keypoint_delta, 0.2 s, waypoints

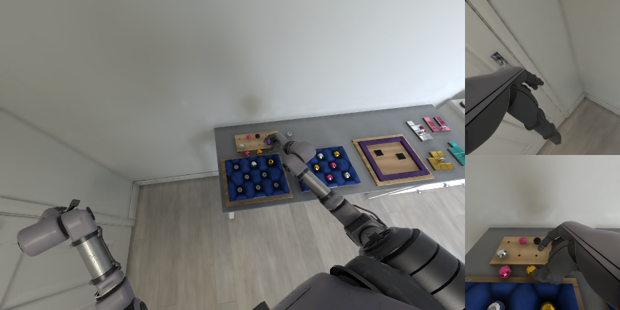R 176 720 418, -56 82 7, 14 1 99, 23, tips 12 20 125, 23 72 125, 5 44 74, -11 40 66, -27 37 59. L -581 633 69, -5 99 14, 97 9 -24, 96, tips 15 12 123, 26 -105 124, 5 -106 125, -16 -106 122, -40 -102 103. Base. Camera 802, 0 89 45, 100 0 0

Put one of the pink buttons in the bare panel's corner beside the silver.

R469501551510503479499506471t502500500i500500500m500500500r500500499l500500500 L500500500500500499500500500t500500500 B500500500
